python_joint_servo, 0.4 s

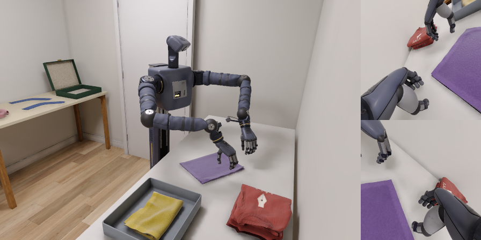R joints 69 35 -78 82 58 -57 27, 646 -142 94, -5 -3 -100, 92 39 -6, 49, tips 15 15 124, 21 79 126, 4 79 126, -13 79 122, -28 81 109. L joints 92 31 -119 89 58 -31 51, 614 85 78, 4 -2 -100, -85 52 -4, 37, tips 15 -21 124, 21 -73 125, 4 -73 125, -13 -74 122, -27 -75 109. Torso joints 712. Base. Camera 1260 -1030 742, -69 63 -36, 67 74 2
right.servo_j([1.201, 0.608, -1.355, 1.424, 1.016, -0.992, 0.470])
right.gripper.move(0.049)
right.move_thumb(0.015, 0.015, 0.124)
right.move_index(0.021, 0.079, 0.126)
right.move_middle(0.004, 0.079, 0.126)
right.move_ring(-0.013, 0.079, 0.122)
right.move_little(-0.028, 0.081, 0.109)
left.servo_j([1.604, 0.535, -2.073, 1.562, 1.010, -0.532, 0.896])
left.gripper.move(0.037)
left.move_thumb(0.015, -0.021, 0.124)
left.move_index(0.021, -0.073, 0.125)
left.move_middle(0.004, -0.073, 0.125)
left.move_ring(-0.013, -0.074, 0.122)
left.move_little(-0.027, -0.075, 0.109)
torso.move(0.712)
base.move(0.000, 0.000, 0.000)

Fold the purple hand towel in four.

right.servo_j([1.231, 0.592, -1.355, 1.406, 1.150, -1.009, 0.261])
right.move_middle(0.004, 0.079, 0.125)
right.move_ring(-0.013, 0.080, 0.122)
right.move_little(-0.028, 0.082, 0.109)
left.servo_j([1.666, 0.585, -2.159, 1.640, 1.230, -0.365, 0.532])
left.move_middle(0.004, -0.074, 0.125)
left.move_ring(-0.013, -0.073, 0.122)
torso.move(0.711)
